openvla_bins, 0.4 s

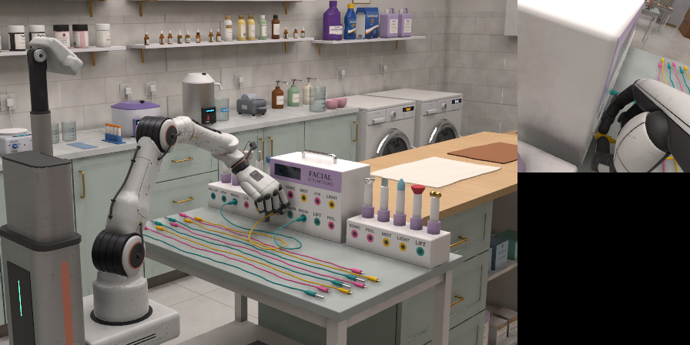R 54 145 2508, 24 85 47, 72 18 -68, 0, tips 24 53 155, 30 79 158, 9 64 89, -14 61 80, -31 59 72. Base. Camera 746, 0 -98 -22

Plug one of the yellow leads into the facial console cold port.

127 128 127 128 128 128 4 127 121 130 127 135 130 128 128 128 128 128 128 128 128 128 128 128 128
